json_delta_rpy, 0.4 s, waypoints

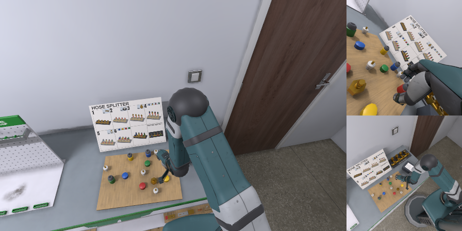R 459 217 101, 16 3 -99, 85 50 16, 42, tips 15 18 124, 24 75 125, 6 76 125. Base. Camera 20 172 928, 69 -1 -73, -2 -100 0

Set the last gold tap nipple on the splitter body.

{"arm": {"position": {"x": -75.4, "y": 51.6, "z": -18.7}, "rotation": {"roll": -9.3, "pitch": -0.8, "yaw": 21.2}, "thumb": {"thumb_x": 0.1, "thumb_y": -0.3, "thumb_z": 0.0}, "index": {"index_x": 0.0, "index_y": 0.1, "index_z": 0.0}}}
